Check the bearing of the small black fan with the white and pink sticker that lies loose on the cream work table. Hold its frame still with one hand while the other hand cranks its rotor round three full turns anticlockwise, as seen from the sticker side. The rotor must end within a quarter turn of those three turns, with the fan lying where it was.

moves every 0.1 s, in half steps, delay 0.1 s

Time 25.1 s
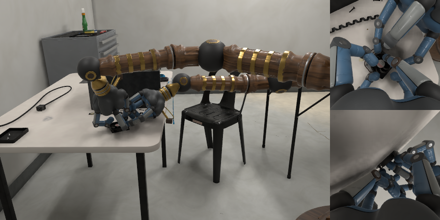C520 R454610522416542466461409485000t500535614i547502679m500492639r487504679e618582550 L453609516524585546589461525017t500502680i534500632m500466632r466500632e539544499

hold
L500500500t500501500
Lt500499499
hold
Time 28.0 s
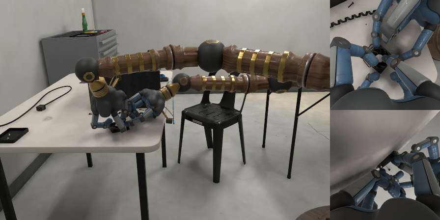C520 R454610522416542466461409485000t500535614i547503678m500492639r487504679e618582550 L452609512524585546589461525013t500499678i534500632m500466632r466500632e538544498

Ri502488502r494488502 L494500525
R506516497t500499506i504488503m500492488 L488500521
Rt500499505i505488503r497488503 L483500516
L479500512
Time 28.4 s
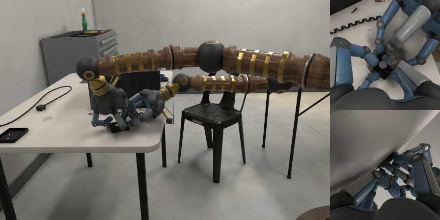C520 R454610522416542466461409485000t500535615i545503679m500492639r485504678e618582550 L451609518525585546589461525016t500502680i534500632m500466632r466500632e538545497

L474500504
L476500498t500499500
L477500492
L481500486
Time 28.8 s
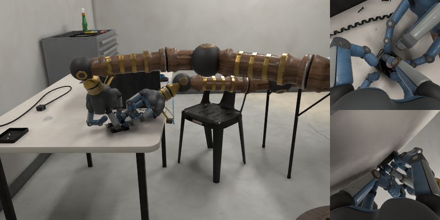C520 R454610522416542466461409485000t500534614i546503680m500492639r486504679e618582550 L445609519525586545588461525016t500502680i534500632m500466632r466500632e532546489

R504520498 L486500481t500499500
L490500475t500501500
R504518498 L497500472t500501500
L504500474e502494496
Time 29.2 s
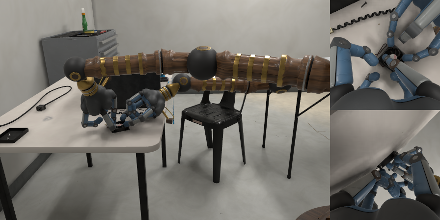C520 R454610522416542466461409485000t500534614i546503680m500492639r486504678e618582550 L441609515525585546589461525016t500502680i534500632m500466632r466500632e529547482

L505502486t500498499e502496498
Le497508494
Re495502488 L504502500t500498498
Le497508492
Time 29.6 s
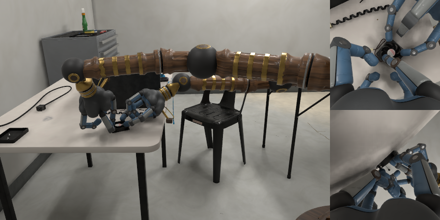C520 R454610522416542466461409485000t500534614i546502680m500492639r486503679e618581549 L441609512524585546589461525015t500501679i534500632m500466632r466500632e529546483

Re495504488 Lt500499499
Lt500498499
hold
Lt500499500
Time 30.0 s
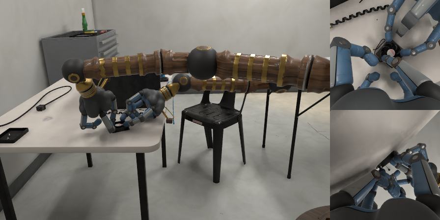C520 R454610522416542466461409485000t500534614i546502680m500492639r486503679e618582550 L442609512524585546589461525013t500499678i534500632m500466632r466500632e529547483

hold
R504518498 L502500500t500500501
R504502498 L502488500t500501501
R506482497 L502470498
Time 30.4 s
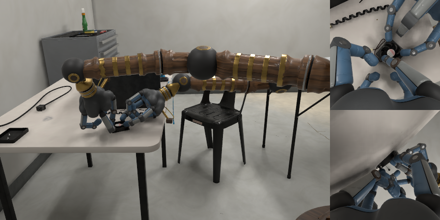C520 R454610522416542466461409485000t500534614i546502680m500492639r486503679e618582550 L442609512524585546589461525013t500498678i534500632m500466632r466500632e529547483

R514450497 L506444497500500502500t500501500e499472494
R524420496t500500508i501504498r500503500 L510426495e501458492
R544412498m500492488r502507499 L515420491e499462490
R562430498i498507498 L518426482
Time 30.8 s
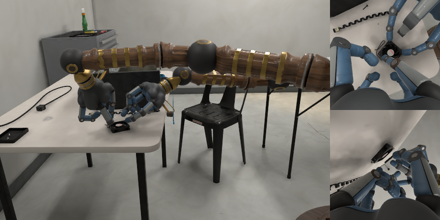C520 R457598522416543467460410484000t500535615i549497680m500492639r483497680e621579559 L442597511524585546589462525014t500500679i534500632m500466632r466500632e531538484

R546462500t500499506i499501499m500492488r501501499 L515456485
R518490498t500499505
L502502498
R502500498500498500500t500500506
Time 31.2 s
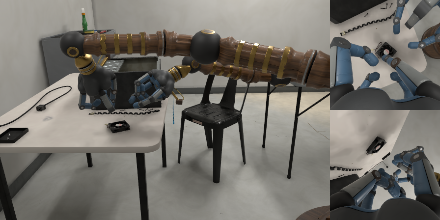C520 R465591522416544467460410484000t500534615i547500678m500492639r485500679e624580565 L444589509523586546589462526014t500500679i534500632m500466632r466500632e532535485

Rt500500507
hold
hold
L504498500
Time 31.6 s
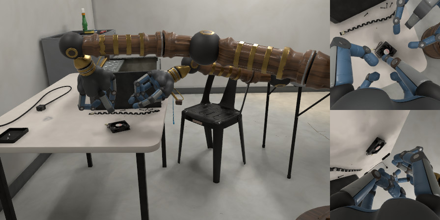C520 R464591522417544466460410484000t500535614i547500678m500492639r485500679e624580565 L444589509524585546589461525014t500500679i534500632m500466632r466500632e531535484

R502494500 L504494500
R496482500t500499506 L506482497
R500474502t500499505 L509470491
R536474503498500502500 L520466476e504482502
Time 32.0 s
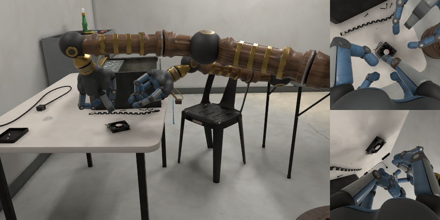C520 R464590522417544466460410484000t500535615i547500678m500492639r485500679e623579565 L444588509524585546589461525014t500500679i534500632m500466632r466500632e532534484

R577478503t500500506 L531468463e511466509
R595484503t500500507 L536472457e513458507
R590490500498500500500 L536480455e513468507
R576498497 L532490457e507482505
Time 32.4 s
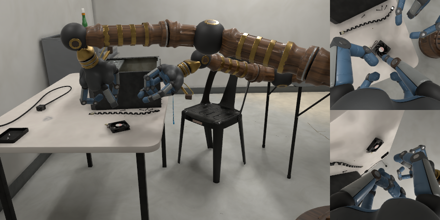C520 R477585523416542466461409484000t500535614i547500678m500492639r485500679e632584576 L449582502524585547589462525014t500500679i534500632m500466632r466500632e536526488

R560500497498498500500 L525496468e502488500
R534500499 L514498483e495496494
Rt500499506 L505498493e493502493
Rt500499505 L502498498500500498500e491508491
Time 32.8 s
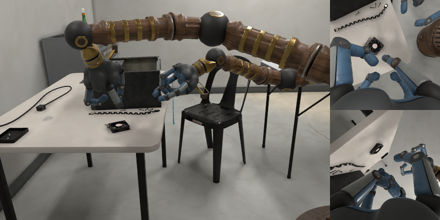C520 R489585523416541466461409486000t500535615i547500678m500492639r485500679e640591583 L454580495524585547589462525014t500500679i534500632m500466632r466500632e538521490

hold
Rt500500506
Rt500500507
hold
hold
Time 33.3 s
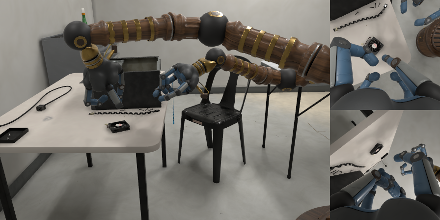C520 R489585523416542465461409486000t500535614i547500678m500492639r485500679e640590583 L454580495525585547588461525014t500500679i534500632m500466632r466500632e538521489

L504496500
hold
R502498500t500499506
Rt500499505 L504498500
hold
Rt500500506
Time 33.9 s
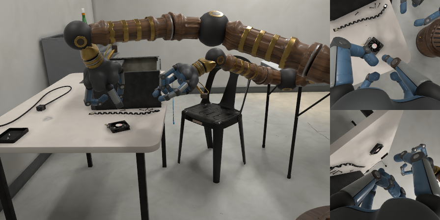C520 R489585523416542465461409485000t500534614i547500678m500492639r485500679e640590583 L454580495525585547588461525014t500500679i534500632m500466632r466500632e538521489

Rt500500507
hold
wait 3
Rt500499506
Rt500499505
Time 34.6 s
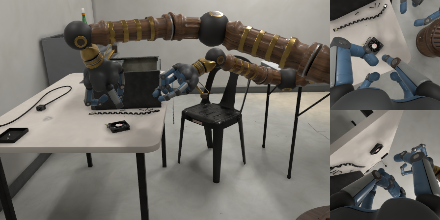C520 R489585523416542465461409485000t500535615i547500678m500492640r485500679e640590583 L454580495525585547588461525014t500500679i534500632m500466632r466500632e538521489

hold
Rt500500506
Rt500500507
hold
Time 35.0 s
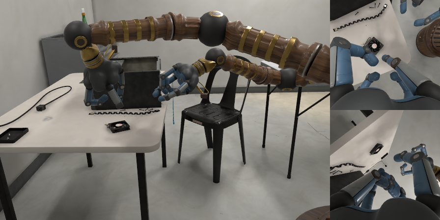C520 R489585523416542465461409485000t500534614i547500678m500492639r485500679e640590583 L454580495525585547588461525014t500500679i534500632m500466632r466500632e538521489

hold
hold
hold
Rt500499506
Rt500499505
hold
Rt500500506
Rt500500507
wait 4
Rt500499506
Rt500499505
hold
Rt500500506
Rt500500507
done
